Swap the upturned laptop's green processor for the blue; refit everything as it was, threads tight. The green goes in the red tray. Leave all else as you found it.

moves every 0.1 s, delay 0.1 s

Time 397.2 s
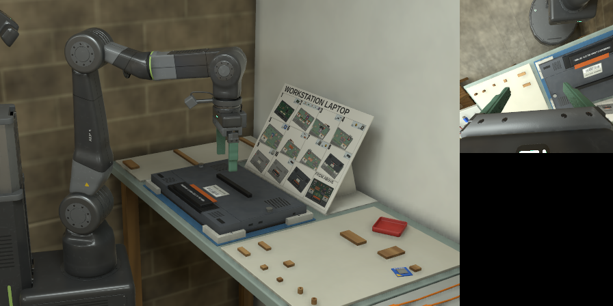C520 R499653655500600500476500597110e414592690

hold
R500498501
R500493501e500493500
R499486500e500486500
R499480500e500481500
R499476500e500480500
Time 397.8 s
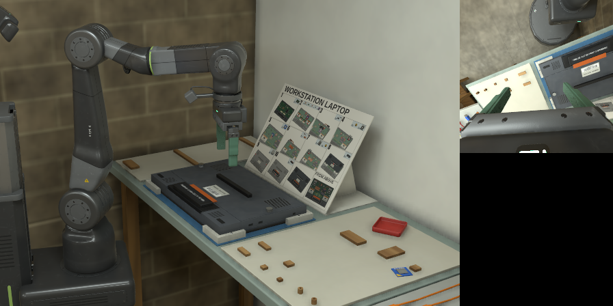C520 R499649655500600500476500597110e414589690

R500474501e500479500
R500477501e500479500
R499479501e500479500
R499480500e500479500
R499479500e500479500
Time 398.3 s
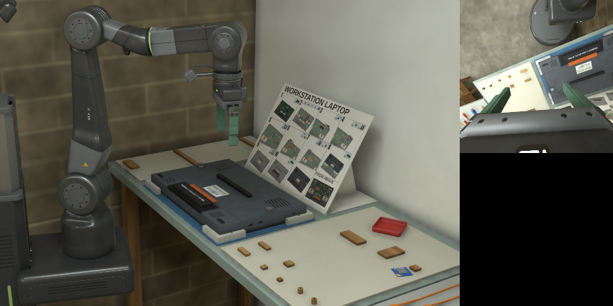C520 R499636655500600500476500597110e414578690

R500480500e500479500
R500479501e500479500
R500478501e500479500
R499479501e500479500
R499479500e500479500
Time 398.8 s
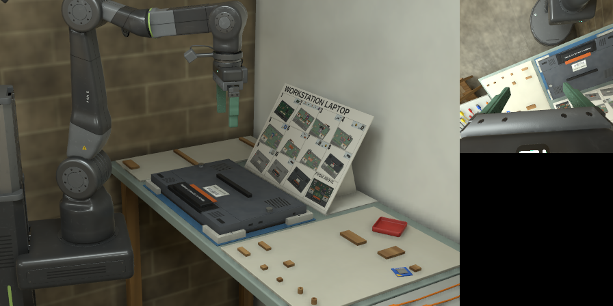C520 R500625655500600500476500597110e414567690

R499480500e500479500
R500483500e500479500
R500489501e500483500
hold
hold
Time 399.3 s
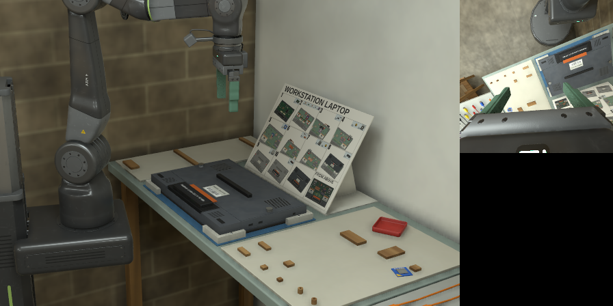C520 R500617655500600500476500597110e414556690

hold
R499499500
hold
B500499501
B500493505
B499482512
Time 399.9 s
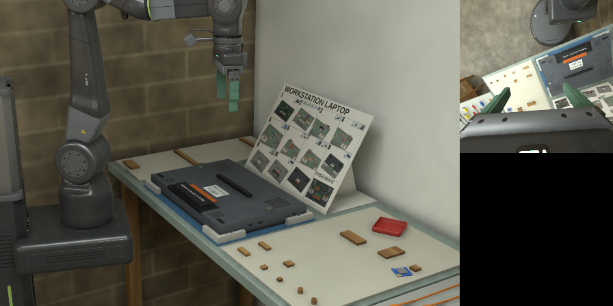C520 R500617655500600500476500597110e414556690

B498471520
B498461528
B498452534
B498445539
B498439543
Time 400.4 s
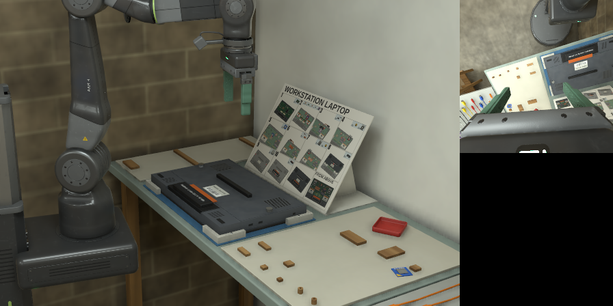C520 R506617647500600500467500594110e417556675

B498435546
B498433547
B498434547
B498436546
B498439543
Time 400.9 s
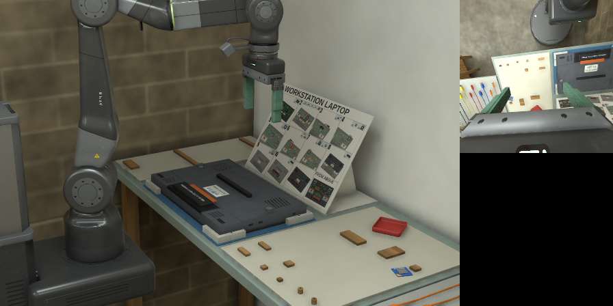C520 R521617633500600500451500587110e427556646

B498445539
B498452534
B498461528
B498471521
B499482513
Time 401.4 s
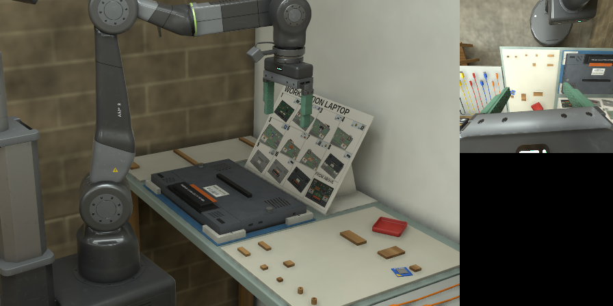C520 R532617625500600500441500581110e439556625

hold
hold
hold
hold
hold
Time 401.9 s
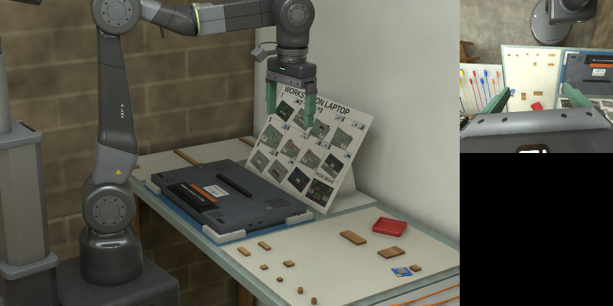C520 R534617625500600500439500579110e441556621

hold
hold
R493506508500505500460
R487513517500510500460
R481519525500514500460
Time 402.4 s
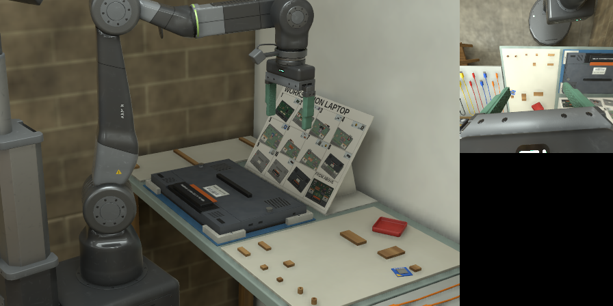C520 R533618625500600500441500581110e441556621

R478523531500518500460
R475527535500520500477
R473529536500521500500
R473529536501522500500
R473529537501522500500
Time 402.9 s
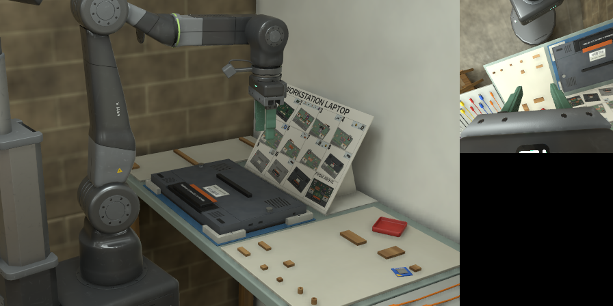C520 R520633644500600499475501597057e434555620

R473529537501522500500
R473529537501522500500
R473529537501522500500
R474529537500522500500
R474529537500522500500
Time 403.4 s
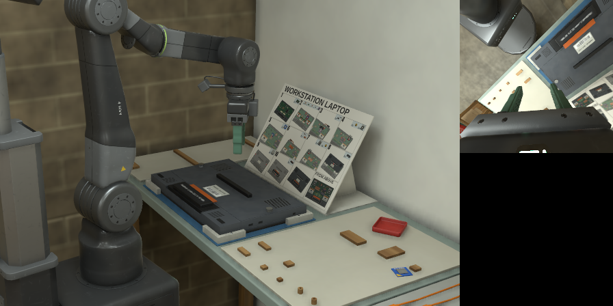C520 R506649664500600500516500599057e432555619

R474530538501522500500
R473530537501522501500
R473529537501522501500
R474529537501522500500
R474530537501522500500
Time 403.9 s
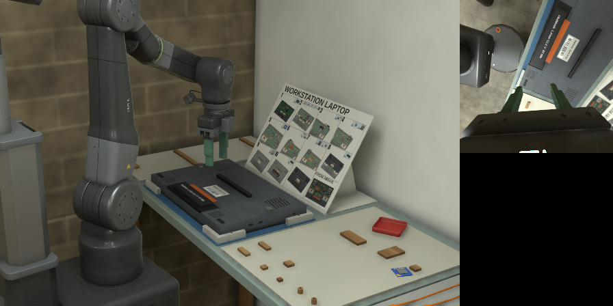C520 R491665684500600499554501584057e437556627

R474530537501522500500
R475530536501521500500
R478529531501518500500
R482526525501515501500
R488521517501511501500
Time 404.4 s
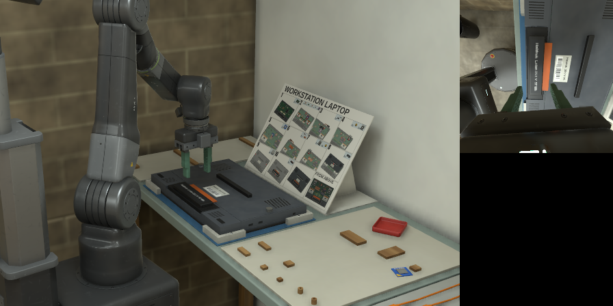C520 R478681702500600499581500558057e441559644

R493515510501506500500
R497510505501503500500
R499507502
R500504500
hold
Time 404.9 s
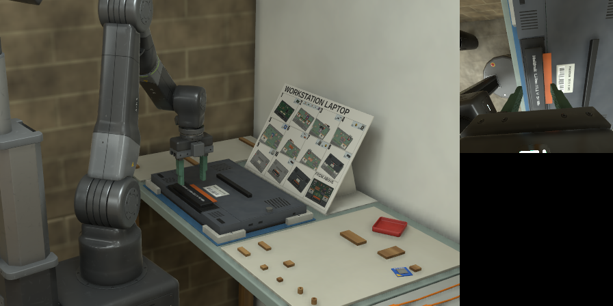C520 R476688707500600500586500551057e443561653

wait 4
R500499499
hold
hold
hold
R500506499
R500514498
R500517498
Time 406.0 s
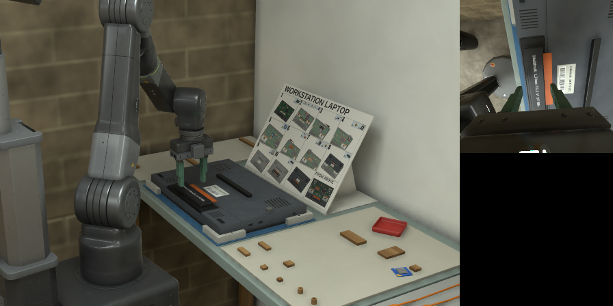C520 R476690706500600500586500551057e443561654

R501515499
R500511499
R500507499
R500504499
R500503499
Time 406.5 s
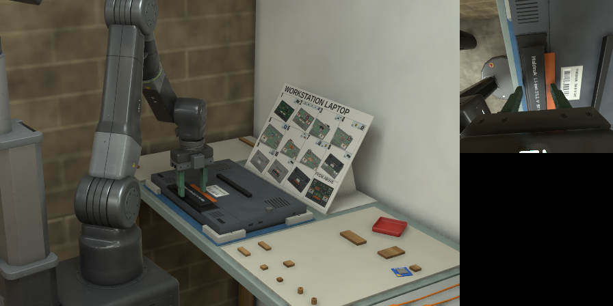C520 R476696706500600500586500551057e445564659

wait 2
R500500499500500500460
R500500499500500500460
R500499499500500500460
R500499499
R500499499500500500460
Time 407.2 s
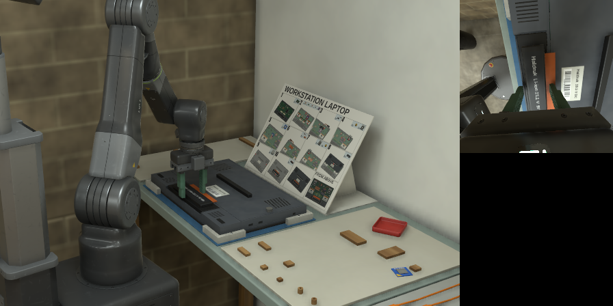C520 R476697706500600500586500551042e445564660

R500500499500500500490
R500500499500500500490
R500500499500500500490
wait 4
R499494499
R499489499
R500486499
R500489499
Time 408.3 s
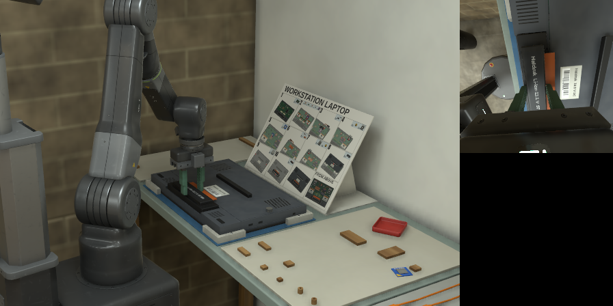C520 R476695706500600500586500551039e444563659

R500492500
hold
hold
hold
R502487497
R505477493
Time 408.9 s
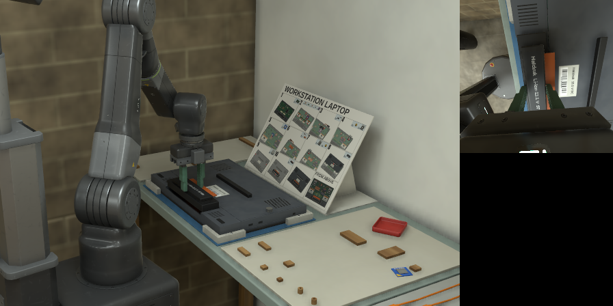C520 R476692706500600500586500551039e444563657

R517477482
R529484470
R536491462
R538495460
R539497459
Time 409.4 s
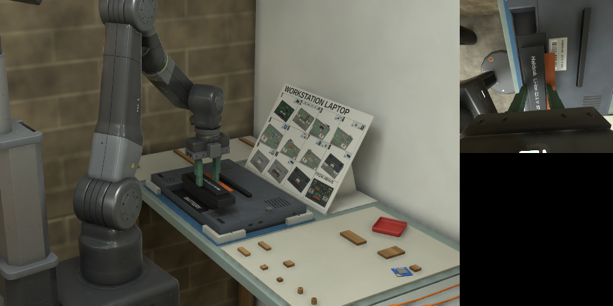C520 R489684693499600500586500551039e445559645

R540498459
R540498459
R540499459
R540499459
R539499459
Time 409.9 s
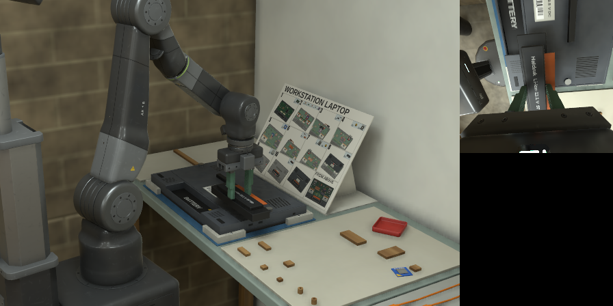C520 R510684671499600501586500551039e452559640

R539498459
R539499459
R539503459
R538508460
R533517466
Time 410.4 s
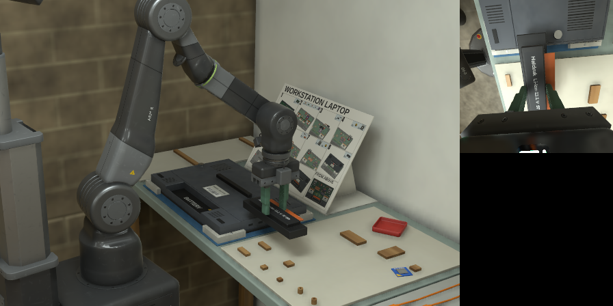C520 R531685650499600501586500551039e464561636

R526525473
R515526484
R506522494
R500515499
R498509500
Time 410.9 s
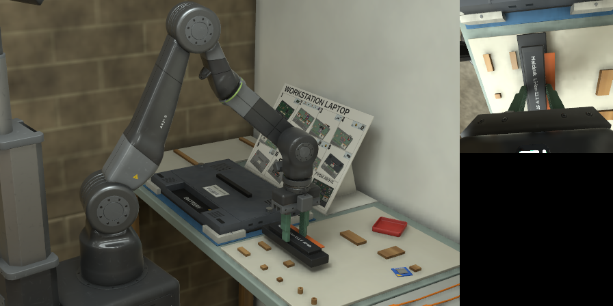C520 R541697640500600500586500551039e480568636

R499505500
R499503500
hold
hold
R499500500500500500517
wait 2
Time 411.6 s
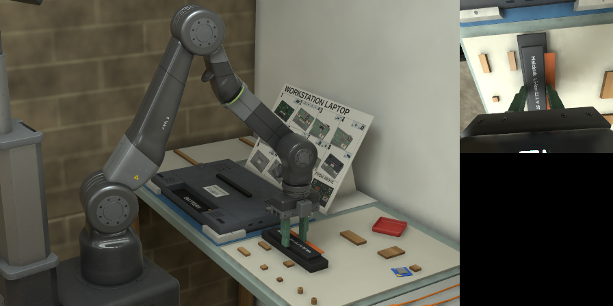C520 R541700640500600500586500551039e483569637

hold
hold
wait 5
R498499500
hold
hold
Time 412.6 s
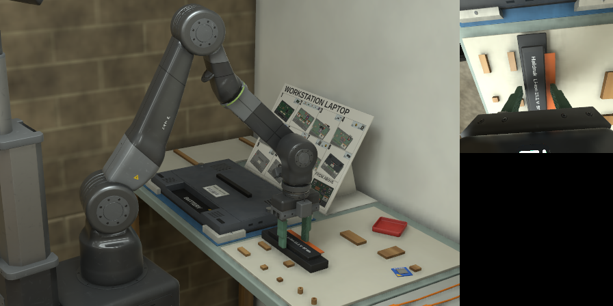C520 R541700640500600500586500551056e483569637

hold
R499488500
R498476502500502500500
R495471513500508500500
R491473526500516500469
R487481539500525500500
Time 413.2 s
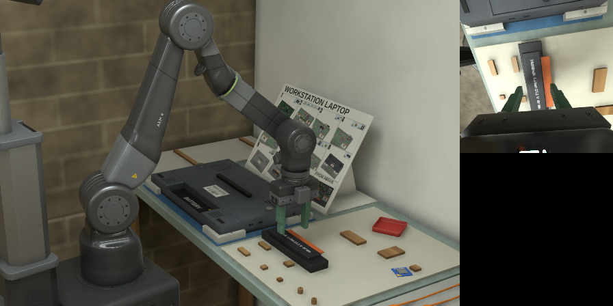C520 R539691644500600500590500543056e477566636

R484491548500530500500
R483497552500533500500
R483500551500533500500
R485501546501530500500
R487502540501525500500
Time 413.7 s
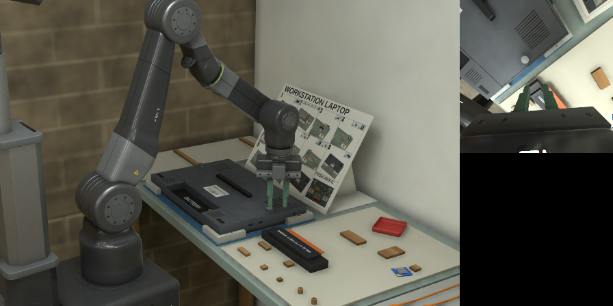C520 R531688670500600499599500488025e469565644

R490504529501519500500
R493505519500513500500
R496504510500507500500
R498504505501504500500
hold
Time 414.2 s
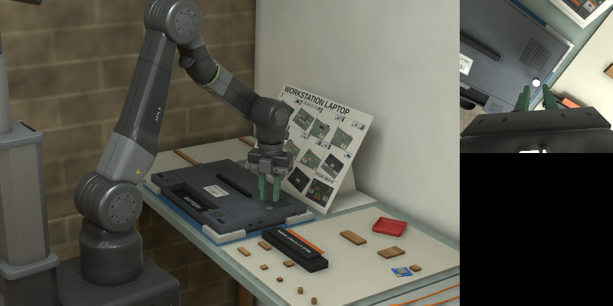C520 R528690682500600499593500462025e468566651

hold
hold
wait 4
R499508499
R500516499
R500516499
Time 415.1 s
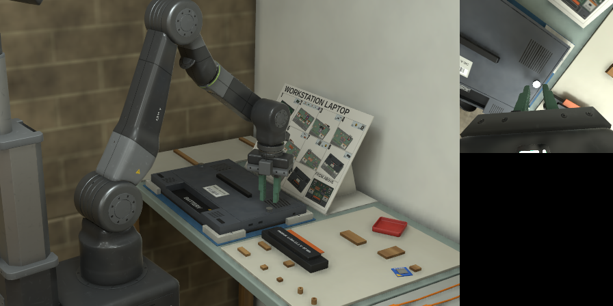C520 R528692682500600500592500461025e469567652

R500511500
R499507500
R499504500
hold
R499500499
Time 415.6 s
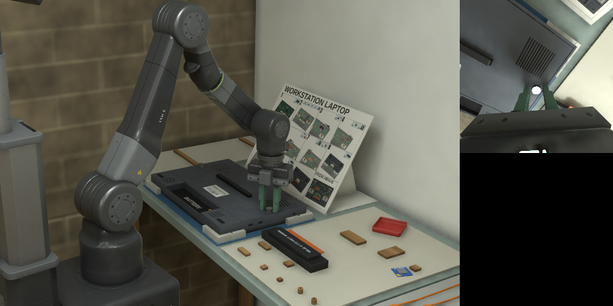C520 R528698682500600500592500461025e473569655

R499500499500500500474
hold
R499499499
hold
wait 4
R499499499500475500500
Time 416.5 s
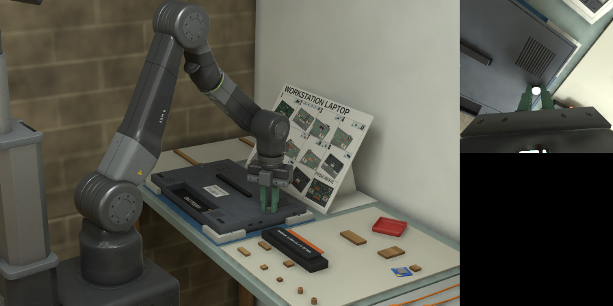C520 R528698682500600500592500461016e473570655

R499499499500450500500
R499499500500441500500
R499499500500440500500
R499499500500440500500
R499499500500440500500
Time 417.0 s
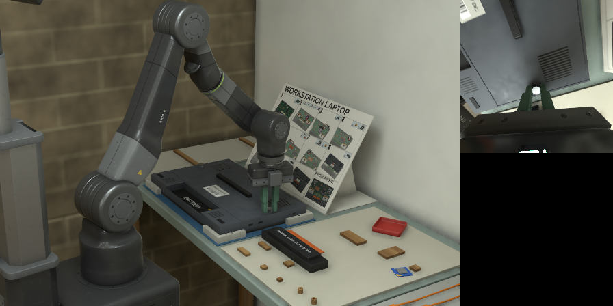C520 R528698682500600500592500540016e473570655

R499499500500440500500
R499499500500440500500
R499499500500440500500
R499499499500440500500
R499499499500440500500
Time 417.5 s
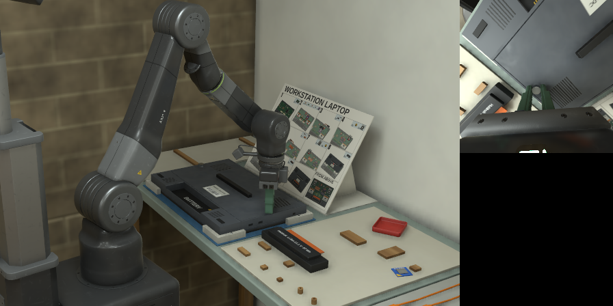C520 R528698682500600500504500600016e473570655

R499499499500440500500
R498499499500440500500
R499499499500440500500
R499499499500440500500
R499499499500440500500
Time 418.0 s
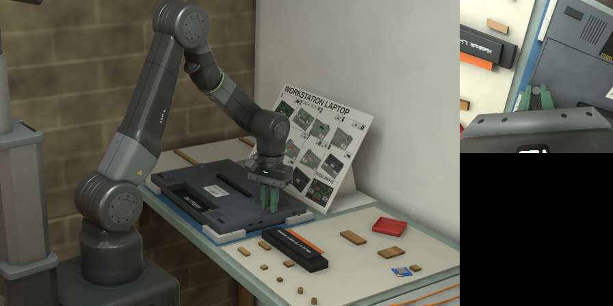C520 R528698682500600500412500547016e473570655

R499499499500440500500
R499499499500440500500
R499499499500440500500
R499499499500440500500
R499499499500440500500
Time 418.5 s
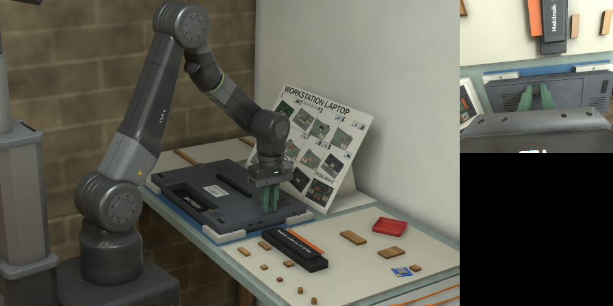C520 R528698682500600500419500441016e473570655

R499499499500440500500
R499499499500440500500
R499499499500444500510
R499499499500465500500
hold
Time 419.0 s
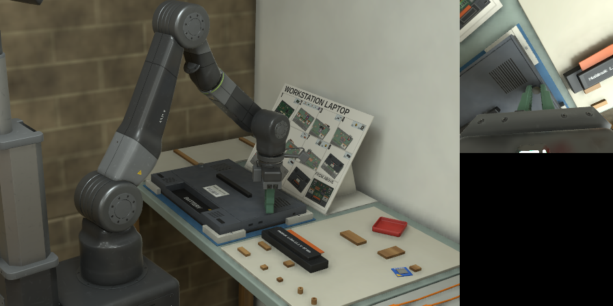C520 R528698682500600500516500401016e473570655

R500499500500498500500
R500500500500504500500
R499500499500525500500
R499499499500547500500
R499499499500558500500
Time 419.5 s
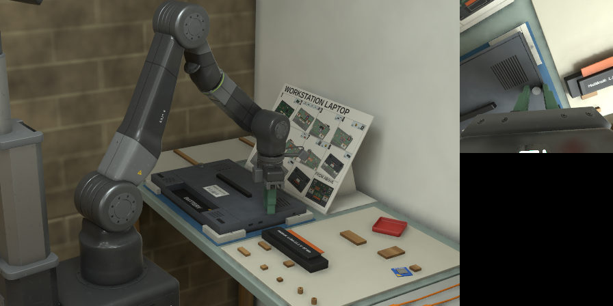C520 R528698682500600500512500401026e473570655

R499499500500560499500
R499499500500560499500
R499499499500560500500
R500500499500560500500
R500500499500560500500
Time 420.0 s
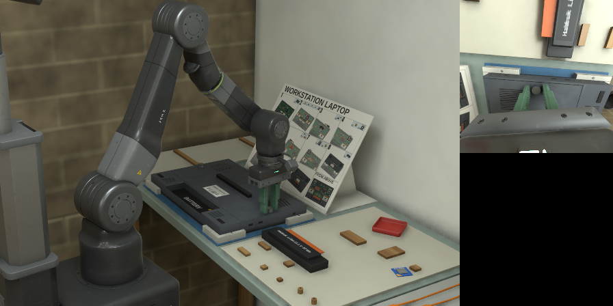C520 R528698682500600500417500445026e473569655

R499499500500560500500
R499499499500560500500
R499499499500560500500
R499500499500560500500
R499499500500560500500
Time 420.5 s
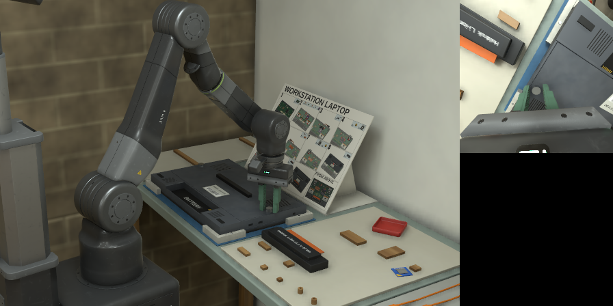C520 R528698682500600500414500551026e473570655

R499499500500560500500
R499499499500560500500
R499500499500560500500
R499500499500560500500
R500499500500560500500
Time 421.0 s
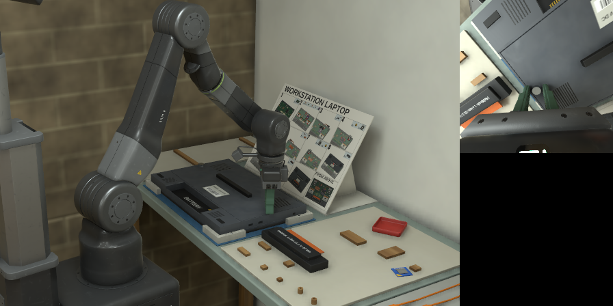C520 R528698682500600500509500600026e473570655

R500499500500560499500
R499499499500559499500
R499499499500559500500
R499499499500560500500
R499500500500560500500
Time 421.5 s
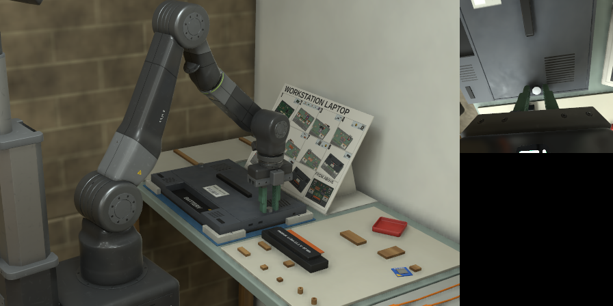C520 R528698682500600500593500536026e473570655

R499500500500556500474
R499499499500535500500
R499499499500513499500
hold
hold
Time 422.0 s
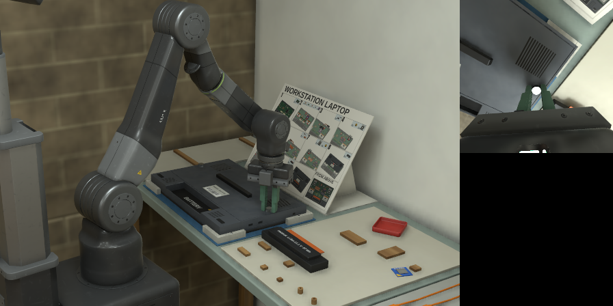C520 R528698682500600500592500461017e473570655

hold
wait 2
R499499499500475500500
R499499499500450500500
R499499500500441500500
R499499500500440500500
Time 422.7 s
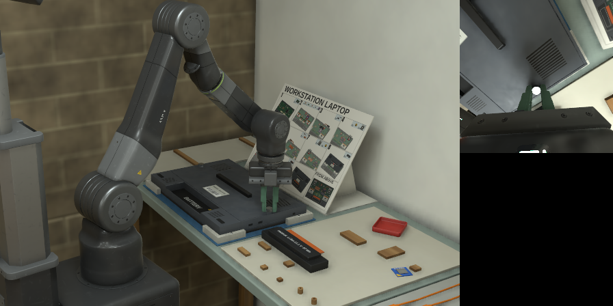C520 R528698682500600500600500508016e473570655

R499499500500440500500
R499499500500440500500
R499499499500440500500
R499499499500440500500
R499499499500440500500
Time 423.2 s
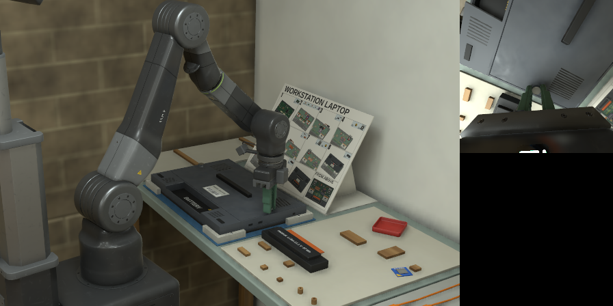C520 R528698682500600500537500593016e473570655

R499499499500440500500
R499499499500440500500
R499499499500440500500
R499499499500440500500
R499499499500440500500
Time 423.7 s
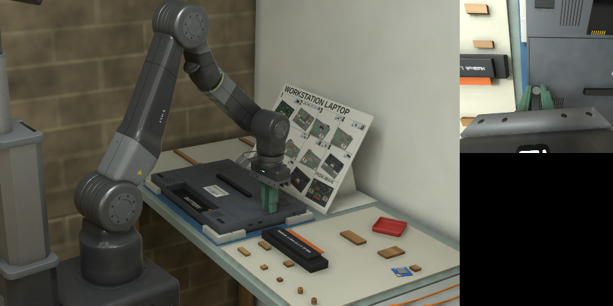C520 R528698682500600500432500573016e473569655

R499499499500440500500
R499499499500440500500
R499499499500440500500
R499499499500440500500
R499499499500440500500
